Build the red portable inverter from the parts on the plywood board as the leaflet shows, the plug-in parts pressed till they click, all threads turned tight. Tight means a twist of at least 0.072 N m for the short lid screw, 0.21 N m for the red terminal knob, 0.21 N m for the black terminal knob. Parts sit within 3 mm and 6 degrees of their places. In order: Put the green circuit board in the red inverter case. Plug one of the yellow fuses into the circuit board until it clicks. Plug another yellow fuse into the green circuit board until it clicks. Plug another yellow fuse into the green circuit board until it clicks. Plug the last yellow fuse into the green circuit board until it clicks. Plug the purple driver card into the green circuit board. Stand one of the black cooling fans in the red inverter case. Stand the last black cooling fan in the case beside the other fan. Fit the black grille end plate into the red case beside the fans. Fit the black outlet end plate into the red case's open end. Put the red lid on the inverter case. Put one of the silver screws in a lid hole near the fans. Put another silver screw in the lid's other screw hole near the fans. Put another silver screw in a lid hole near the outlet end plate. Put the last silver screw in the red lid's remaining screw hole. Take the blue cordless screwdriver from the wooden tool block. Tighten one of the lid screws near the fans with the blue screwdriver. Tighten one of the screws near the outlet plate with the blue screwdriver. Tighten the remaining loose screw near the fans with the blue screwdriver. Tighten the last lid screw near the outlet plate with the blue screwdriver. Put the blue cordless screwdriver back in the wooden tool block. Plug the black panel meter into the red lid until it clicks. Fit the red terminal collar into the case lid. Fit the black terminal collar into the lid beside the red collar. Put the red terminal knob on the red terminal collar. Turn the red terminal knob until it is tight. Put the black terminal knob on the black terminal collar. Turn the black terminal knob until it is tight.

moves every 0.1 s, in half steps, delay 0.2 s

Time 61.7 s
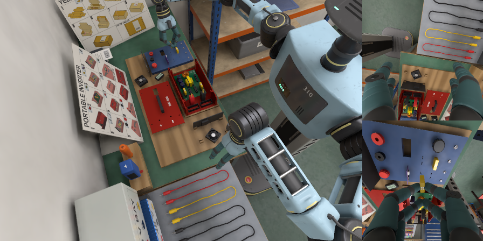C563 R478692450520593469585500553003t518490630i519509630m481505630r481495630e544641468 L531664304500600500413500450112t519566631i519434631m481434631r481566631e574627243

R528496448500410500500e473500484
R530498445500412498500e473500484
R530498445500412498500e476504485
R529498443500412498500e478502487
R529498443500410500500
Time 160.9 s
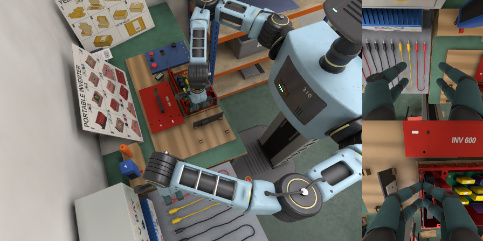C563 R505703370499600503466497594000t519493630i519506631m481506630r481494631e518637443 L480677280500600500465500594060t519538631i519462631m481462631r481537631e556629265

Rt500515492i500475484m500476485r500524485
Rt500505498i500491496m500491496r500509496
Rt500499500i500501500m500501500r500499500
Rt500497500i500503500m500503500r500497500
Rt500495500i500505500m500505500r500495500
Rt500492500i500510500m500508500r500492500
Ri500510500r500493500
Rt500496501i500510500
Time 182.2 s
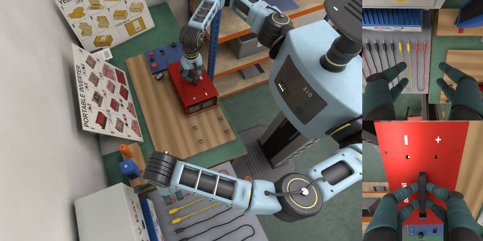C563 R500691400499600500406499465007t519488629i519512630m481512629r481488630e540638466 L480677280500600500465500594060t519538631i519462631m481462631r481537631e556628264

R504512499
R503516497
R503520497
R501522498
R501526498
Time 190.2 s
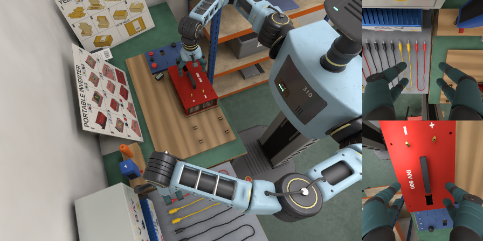C563 R500688410500600500401500483080t519453631i519549631m481549631r481450631e546639469 L481677280500600500465500594060t519538631i519462631m481462631r481537631e556628264

R502506600502558500500t500514484i500485483m500484483r500516483
R502506600502558500500t500511489i500487487m500487486r500513486
R502506600502558500500t500508493i500491490m500491489r500510489
R502508598502558500500t500509497i500492495m500492494r500508494e554514509
R501510597502558500500t500509498i500492496m500492496r500508496e547514507
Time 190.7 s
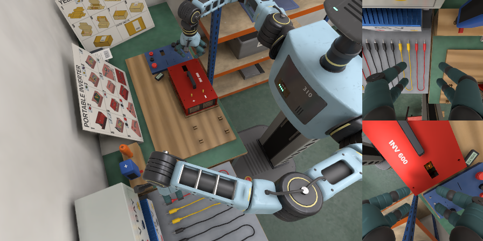C563 R500690433500600499404501529036t519474611i519527612m481528613r481472613e564643475 L481677280500600500465500594060t519538631i519462631m481462631r481537631e556628265

R501522580502548501500t500505499i500491498m500490498r500510498e536512503
R501536564502538501500t500503499i500499498m500498498r500502498e525504502
R503546545502526501500t500508496i500492495m500492495r500508495e516506500
R501552531502518500500t500502499i500497498m500497498r500503498
R502556518t500505497i500489495m500489495r500511495
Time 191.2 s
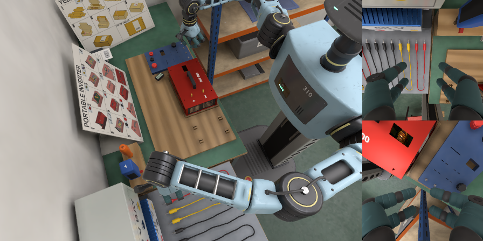C563 R500696450500600499420501560019t519484608i519519608m481519608r481481608e572645476 L481677280500600500465500594060t519538631i519462631m481462631r481537631e556628265

R502558510t500499501i500500501m500500501r500500501
R503550503t500503499i500495498m500495498r500505498
R502540501t500497503i500504504m500504504r500496504
R502532500r500497503
R502526500
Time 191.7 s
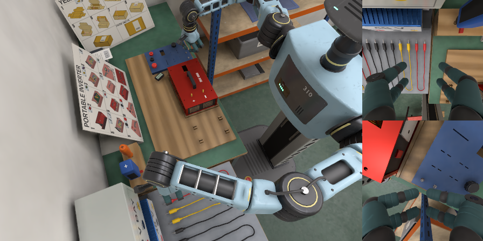C563 R500707453501600500422501563009t519488606i519513606m481513606r481487606e573645476 L480677280500600500465500594060t519538631i519462631m481462631r481537631e556628265

R504520499
R503514497
hold
R501502498
R502500500
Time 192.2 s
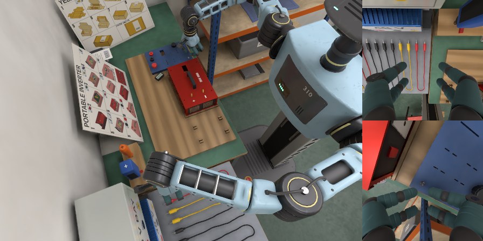C563 R500712453500600500422500563015t519484609i519516609m481516609r481484609e572645476 L480677280500600500465500594060t519538631i519462631m481462631r481537631e556628265

hold
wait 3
R501512498
R501526498500502500500
R501532498
R501524498
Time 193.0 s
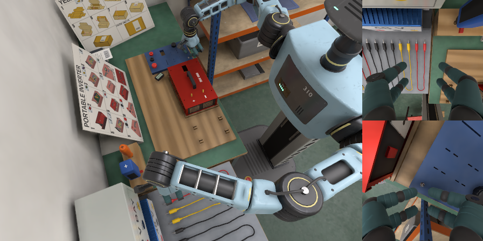C563 R500714453500600500422500563015t519484609i519516609m481516609r481484609e572645476 L481677280500600500465500594060t519538631i519462631m481462631r481537631e556628265

R501514498
R502508500t500505500i500495500m500495500r500505500
hold
Rm500495500
Rt500504501i500496501m500495500r500505501
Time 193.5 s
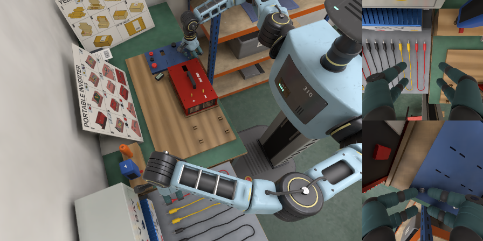C563 R500718453500600500423500564011t519487609i519514608m481514609r481486609e570644476 L481677280500600500465500594060t519538631i519462631m481462631r481537631e556628265

Rt500504501i500496501m500495500r500505500
Rt500504501i500496501m500495500r500505500
Rt500498501i500501501m500495500r500505500
Rt500500499i500499499m500499499r500501499
Rt500502498i500496497m500498497r500502497
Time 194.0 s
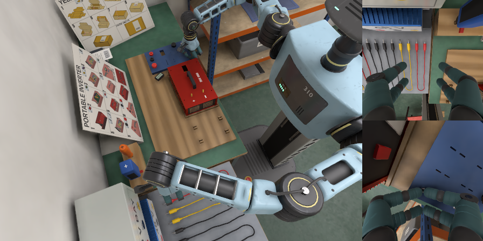C563 R500718453500600500423500564001t519492609i519510609m481507609r481493609e571644476 L481677280500600500465500594060t519538631i519462631m481462631r481537631e556628265

Ri500497498r500502497
Ri500497499
R504496499t500502500
R502490500e502510500
R502486500e502510500
R502480500t500502499m500497499r500502499e502508500
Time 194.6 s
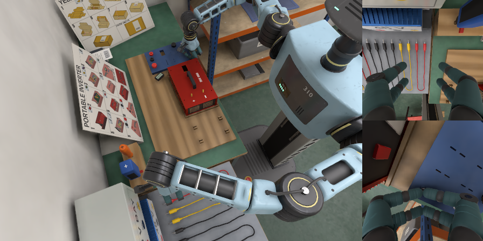C563 R500718453500600500423500564000t519493608i519508607m481507608r481493608e571644476 L481677280500600500465500594060t519538631i519462631m481462631r481537631e556628265

R504470499i500497499e504498501
R504456499r500503499
R501430498
R501408496
R500394482500496500500
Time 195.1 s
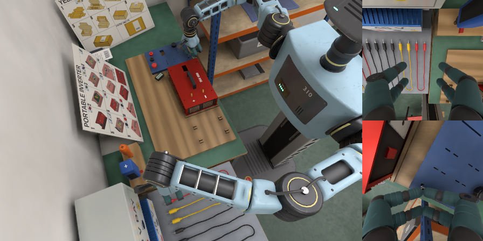C563 R500712453500600500423500564000t519493608i519508609m481506608r481494608e572645476 L481677280500600500465500594060t519538631i519462631m481462631r481537631e556628265

R500396461500492500500e481502499
R496420419500476500500
R492450378500460500500
R487478351500450498500
R488492338500448498500
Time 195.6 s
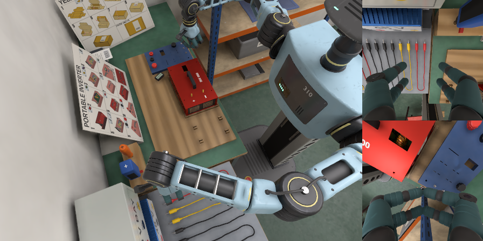C563 R499691442499600500416499554000t519493608i519508609m481506608r481494608e567644475 L481676280500600500465500594060t519538631i519462631m481462631r481537631e556628265

R488496336500448498500
R490498336498448500500
R490498336498448500500
R490502338498450500500e377472420
R492514345498452500500e388472415
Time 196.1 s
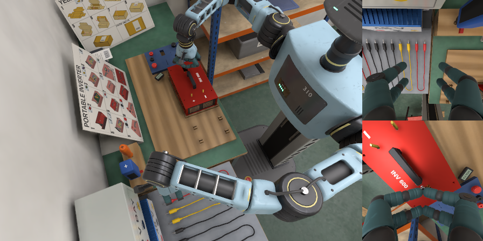C563 R495690407500600501402500519000t519493608i519508609m481506608r481494608e542639467 L480677280500600499465500594060t519538631i519462631m481462631r481537631e556628265

R493530364498456500500e404482413
R497544404496468501500
R499548447t500502499i500496497
R501540479
R503530495
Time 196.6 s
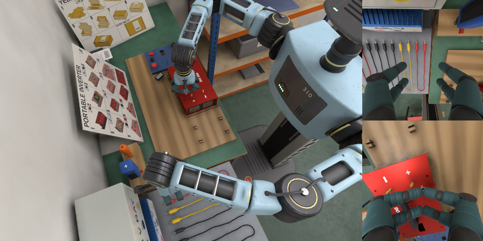C563 R493697382500600501400501491000t519493608i519508609m481506608r481494608e524636452 L480677279500600500465500594060t519538631i519462631m481462631r481537631e556628264

R501516498
R502508500
hold
hold
hold
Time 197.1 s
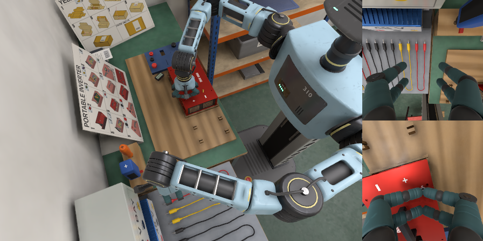C563 R493701381500600500400500490000t519493608i519508609m481506608r481494608e523637451 L480677280500600500465500594060t519538631i519462631m481462631r481537631e556628264

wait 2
R499500496501500504500
R497500495500500506500
R494502493500500508500
R495502495500500508500
R497502497500500508500
R497500497500500506500
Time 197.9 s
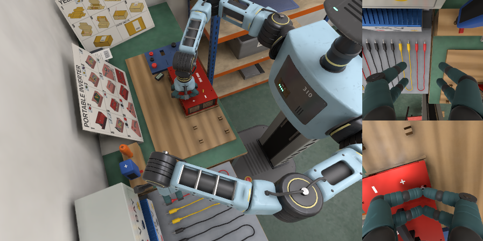C563 R492701380496600500401496491000t519493608i519508609m481506608r481494608e523637451 L480677280500600500465500594060t519538631i519462631m481462631r481537631e556628264

hold
hold
R502500500
R502502500
R502504501
R500504502
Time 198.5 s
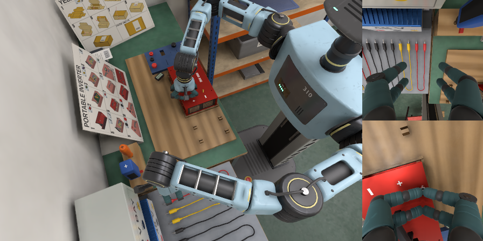C563 R491702380494600499401494491000t519493608i519508609m481506608r481494608e523637451 L480677280500600500465500594060t519538631i519462631m481462631r481537631e556628264

R502504501
R502504500
R502504500
hold
hold
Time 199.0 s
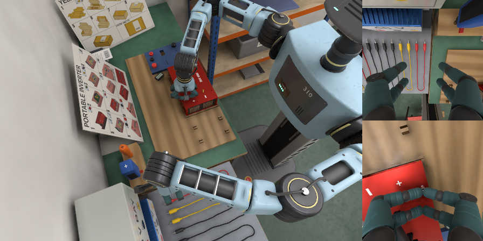C563 R491702380493600499401493491000t519493608i519508608m481506608r481494608e523638451 L481677280500600500465500594060t519538631i519462631m481462631r481537631e556628265

hold
R500502500
R501502498
hold
R503502497
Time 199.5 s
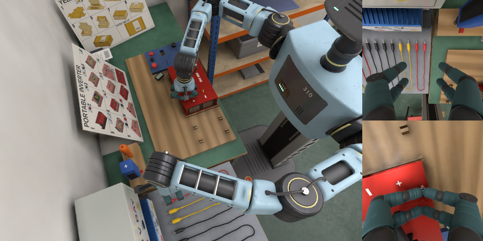C563 R491702380493600499401493491000t519493608i519508608m481506608r481494608e523638451 L481677280500600500465500594060t519538631i519462631m481462631r481537631e556628265

R504502499
R504502501
R505502503
R503502503
R500502502
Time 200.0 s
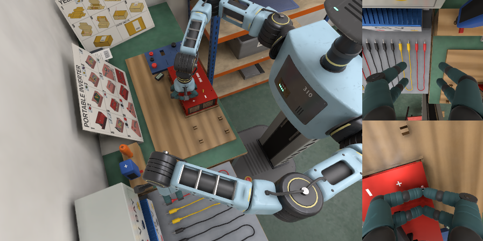C563 R491702380493600499401493491000t519493608i519508608m481506608r481494608e523638451 L481677280500600500465500594060t519538631i519462631m481462631r481537631e556628265

R500502500
R500502498
R501502498
hold
R504504499
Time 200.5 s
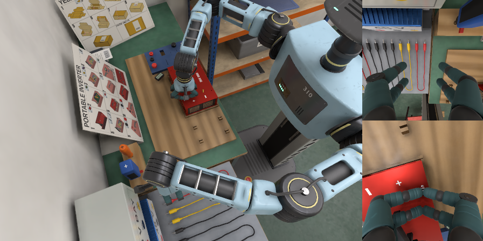C563 R491702380494600499401493491000t519493608i519508608m481506608r481494608e523638451 L481677280500600500465500594060t519538631i519462631m481462631r481537631e556628265

hold
Rt500501501i500495497
hold
hold
R502500500
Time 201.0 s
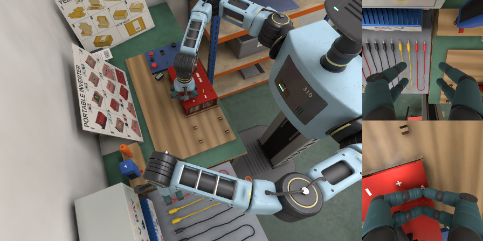C563 R491702380493600499401493491000t519493608i519508608m481506608r481494608e523638451 L481677280500600500465500594060t519538631i519462631m481462631r481537631e556628265

R502498500
R502494500
R502492500
R506492500501500498500t500503498m500497498r500503498
R511494501500500494500
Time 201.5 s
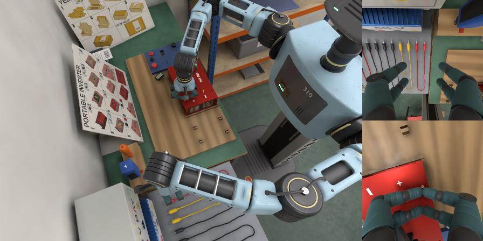C563 R491702380494600499401494491000t519492610i519507608m481506608r481494608e523638451 L481677280500600500465500594060t519538631i519462631m481462631r481537631e556628265

R513496503502500491500
R511498503502500491500
R509498502500500494500
R506498500501500496500
hold
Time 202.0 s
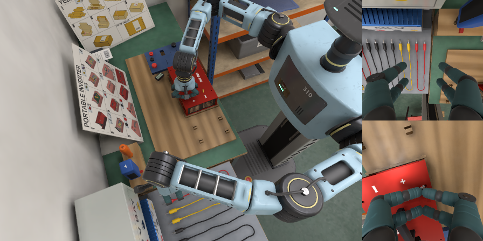C563 R493701381498600500400498490000t519492610i519507608m481506608r481494608e523637451 L481677280500600500465500594060t519538631i519462631m481462631r481537631e556628264

Ri500498498
hold
hold
hold
R500500500501500487500
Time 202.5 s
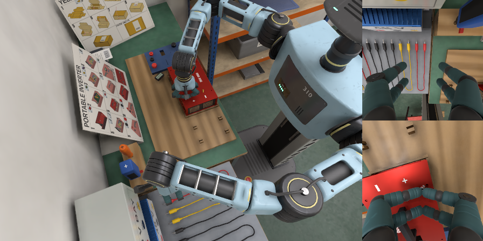C563 R493701381500600500400500490000t519492610i519507608m481506608r481494608e523637451 L480677280500600500465500594060t519538631i519462631m481462631r481537631e556628264

R496500499502500475500
R491502498504500466500
R491502496504500466500t500504497i500497499
R493502498503500470500
R495498497500500477500
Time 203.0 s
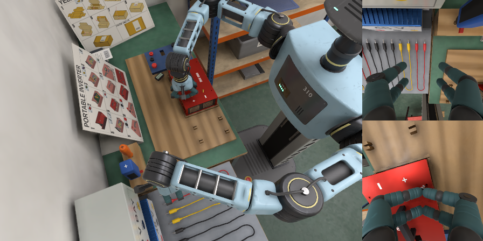C563 R492701381514599502401514491000t519493610i519508608m481506608r481494608e520638447 L480677280500600500465500594060t519538631i519462631m481462631r481537631e556628265

R500498498500500485500
hold
R502502501
hold
R502502501
